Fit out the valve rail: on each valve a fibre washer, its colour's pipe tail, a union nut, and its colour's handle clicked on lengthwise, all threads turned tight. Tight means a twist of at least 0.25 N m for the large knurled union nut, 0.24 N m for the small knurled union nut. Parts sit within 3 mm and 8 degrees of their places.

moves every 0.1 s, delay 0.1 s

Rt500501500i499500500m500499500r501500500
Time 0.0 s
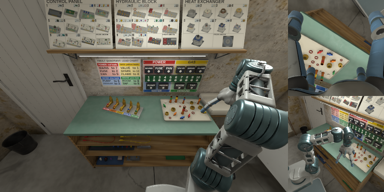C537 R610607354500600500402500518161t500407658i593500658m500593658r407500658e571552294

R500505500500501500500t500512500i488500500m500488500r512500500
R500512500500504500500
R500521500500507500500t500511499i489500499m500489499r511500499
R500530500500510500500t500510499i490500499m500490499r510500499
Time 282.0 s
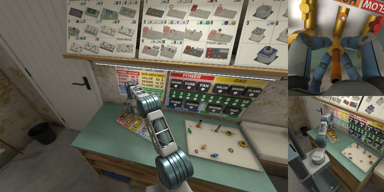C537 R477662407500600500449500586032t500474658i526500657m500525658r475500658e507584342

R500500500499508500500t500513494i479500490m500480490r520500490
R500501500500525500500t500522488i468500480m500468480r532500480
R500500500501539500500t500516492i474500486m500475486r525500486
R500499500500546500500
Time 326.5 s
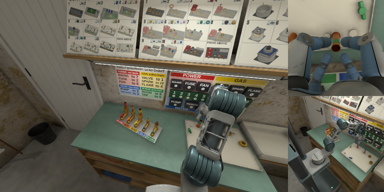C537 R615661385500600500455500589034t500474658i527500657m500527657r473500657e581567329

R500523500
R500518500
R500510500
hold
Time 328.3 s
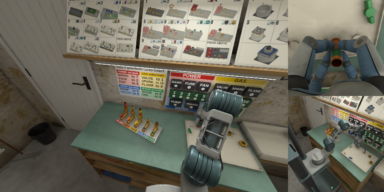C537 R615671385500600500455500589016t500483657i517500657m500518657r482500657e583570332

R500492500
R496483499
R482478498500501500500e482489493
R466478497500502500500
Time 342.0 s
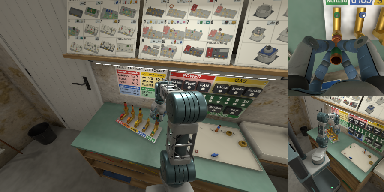C537 R526647377500600500475500597016t500483657i517500657m500518657r482500656e533555310

R499509500i486502493r514502493
R500509500i486502493r514502494
R500508500i486502493r514502494
R500505500t500509496i486502493r513502494
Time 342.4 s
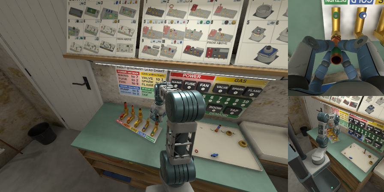C537 R526650377500600500475500597016t500483657i517500657m500518657r482500656e532555312

Ri486502493r514502493
Ri486502493r514502493
Ri486502493r514502493
Rt500507497i489502495m500488494r510502495
Rt500502499i496501498m500496498r504501498
Rt500499500i501500500m500501500r499500500
Rt500497500i503500500m500503500r497500500
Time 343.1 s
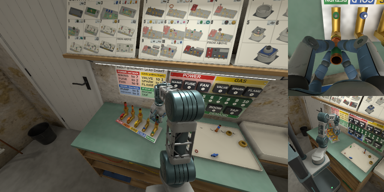C537 R526651377500600500475500597017t500483657i518500657m500519657r482500657e532555312

Rt500495500i505500500m500505500r495500500
Rt500491500i508500500m500508500r492500500
Rt500493500i506500500m500505500
Rt500496500r497500500
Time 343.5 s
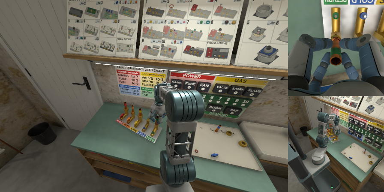C537 R526651377500600500475500597028t500477657i523500657m500524657r477500657e532555312

hold
hold
R500492500
R501483500t500494500i507500500m500507500r493500500
R504471499t500491500i509500500m500509500r491500500
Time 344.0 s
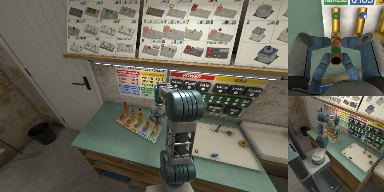C537 R526650377500600500475500597034t500473657i526500657m500526657r474500657e532555312

R511464498500499500500
R528473494500498500500
R544487491500498500500
R553497489499497500500e516498491
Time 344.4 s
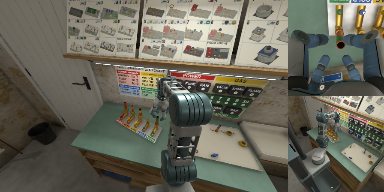C537 R529638377500600501474499597050t500465657i534500657m500534657r466500657e535553306

R554499489499497500500
R553500489500497500500
R554500489500497500500
R554500489500497499500
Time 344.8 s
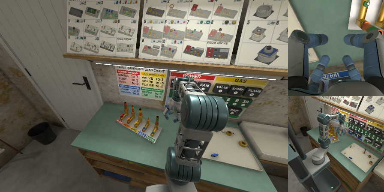C537 R554637372500600500469499595052t500464657i535500657m500535657r465500657e543553303

R553500489499497499500
R552500489499497500500
R553500489500497500500
R553500489500497499500
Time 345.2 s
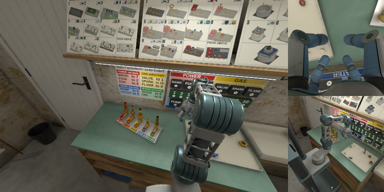C537 R576637367499600500465500594052t500464657i535500657m500535657r465500657e552553302

R553500489500497499500
R553500489500497500500
R554500489500497500500
R553500489500497499500
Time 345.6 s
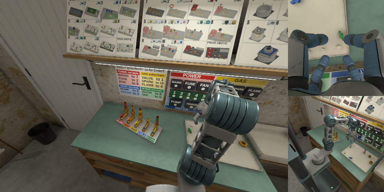C537 R599637363499600500460500592052t500464657i535500657m500535657r465500657e563553304

R553500489500497499500
R553500489
R553500489500498500500
R553500489500497500500
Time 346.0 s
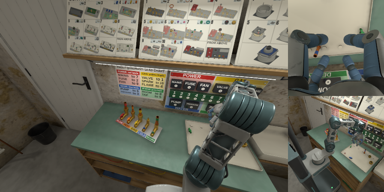C537 R621637359500600500457500590052t500464657i535500657m500535657r465500657e575555306

R553500489501496499500
R553501489501497499500
R553503489500497499500
R552508489500497499500
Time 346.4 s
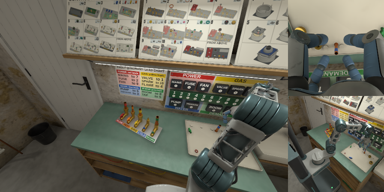C537 R644637354499600500452500588052t500464657i535500657m500535657r465500657e591559308

R550513489500497499500
R547521490500498499500
R543530492501498499500
R535539494501498499500
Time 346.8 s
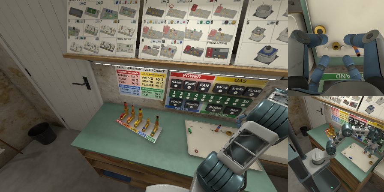C537 R665642350500600499449500586052t500464657i535500657m500535657r465500657e607566309

R526545495
R517547497500499499500
R510545498
R504535499
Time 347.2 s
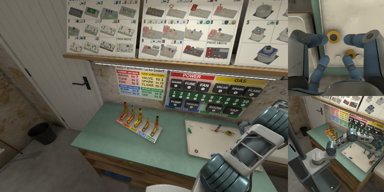C537 R677660348499600500446500584052t500464657i535500657m500535657r465500657e619575311

R501524500
R500512501
R499504500
hold
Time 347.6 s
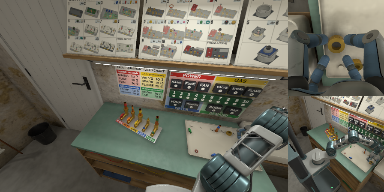C537 R679671347500600500446500584052t500464657i535500657m500535657r465500657e622579312

hold
hold
Rt500504499i494500499m500494499r506500499
R500501500t500503500i498500500m500498500r502500500
Rt500505499i493500498m500493498r508500498
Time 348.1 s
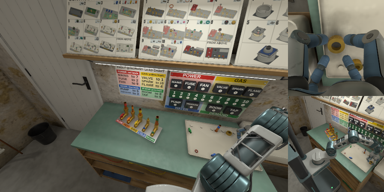C537 R678671347500600500446500584052t500464657i535500657m500535657r465500657e621579312

Rt500499501i501500501m500501501r499500501
Rt500499501
R500500501r497500501
hold
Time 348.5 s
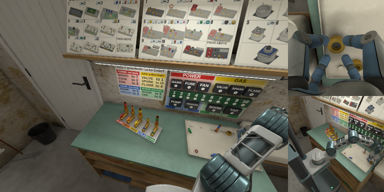C537 R679672347500600500446500584046t500467658i532500657m500532657r468500657e622579312

R499501500
R499501500
R500501500
R500504500
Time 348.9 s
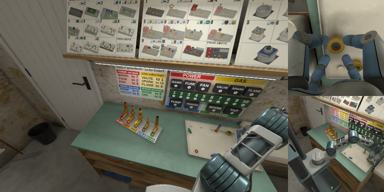C537 R678672348500600500446500584047t500467658i533500658m500533658r467500657e621579312

R500507500
R500509500
R500508500
R500505500
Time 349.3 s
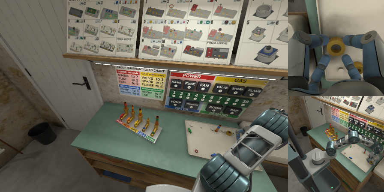C537 R678675348500600500446500584047t500467658i533500658m500533658r467500657e622580313

R500502500
hold
Rt500506499i495500500m500495500r505500500
hold
Rt500506500i495500500m500495500
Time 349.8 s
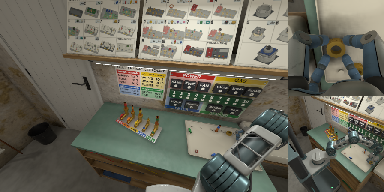C537 R678676348500600500446500584047t500467658i533500658m500533658r467500657e622581313

Rt500499500i495500500m500495500r505500500
Rt500499500i499500500m500499500r505500500
Rt500504498i494500498m500494498r505500498
Rt500511496i485500494m500486494r513500494
Rt500513495i482500492m500483492r516500492
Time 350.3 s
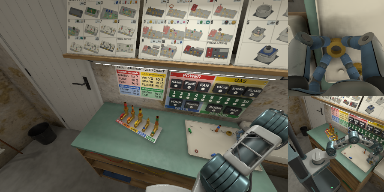C537 R678676348500600500446500584038t500472657i529500658m500528658r472500658e622581313

Rt500511496
hold
hold
R500492500
R499482500
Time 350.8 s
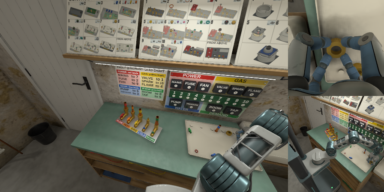C537 R678676348500600500446500584035t500473657i528500658m500527657r473500657e622581313

R497469500
R493459501t500511496i482500492m500483492r516500493
R484455504500501501500t500513495i480500491m500480491r518500492
R475456506t500514494i478500489m500478490r521500490
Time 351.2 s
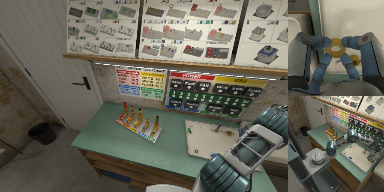C537 R677664348501600500446500584035t500473657i528500658m500527657r473500657e619576311

R465463508500502500500t500515494i477500489m500477489e466477500
R457472509500503500500
R450482511499503501500r522501490
R448489510499503501500
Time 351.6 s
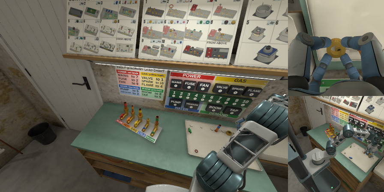C537 R663649351501600501449500586035t500473657i527500657m500527657r473500657e606566310

R447493511500503501500
R447494511500503500500
R447495511499503500500
R447496511499503501500
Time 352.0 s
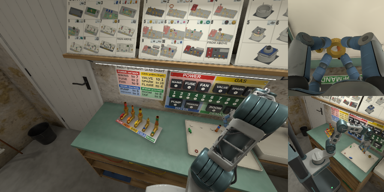C537 R644645354500600501452500588035t500473657i527500657m500527657r473500657e589559309

R447495511500503501500
R448495511500503501500
R448495511500503501500
R447495512500503501500i477501489r521501490
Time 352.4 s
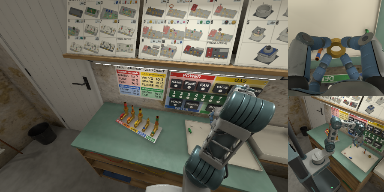C537 R619643359501600500457500590035t500473657i527500657m500527657r473500657e574555307

R447495511500503500500
R447495511499503500500i477501489r521501490
R448495511499503501500i477501489m499477489r521501490
R448495511500502501500i477501489m499477489r521501490
